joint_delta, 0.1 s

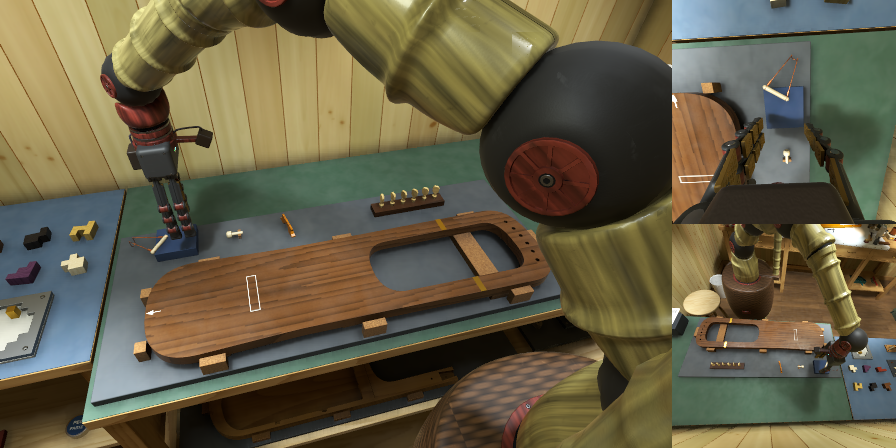R joints -40 43 17 63 0 57 -53, 595 480 95, -1 -1 -100, 100 5 -1, 66. Torso joints 254. Camera -37 298 622, 72 -14 -68, -19 -98 0

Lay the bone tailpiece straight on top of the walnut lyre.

R499501499498500501506500
